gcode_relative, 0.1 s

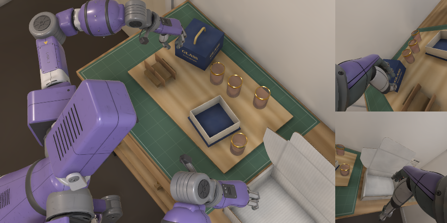R 491 -138 301, 0 0 -100, 100 0 0, 96, tips 15 -12 123, 21 106 124, 4 106 125, -13 107 122. L 440 483 147, 4 2 -100, -99 -12 -5, 18, tips 15 -30 124, 23 -63 125, 6 -63 125, -10 -40 66. Base. Camera 316 -478 1463, 4 47 -88, 99 -15 -3

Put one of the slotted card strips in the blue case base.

T2 G91 G1 X-11.8 Y-6.5 Z-4.8 A-0.1 B-0.7 C3.8 S17.7
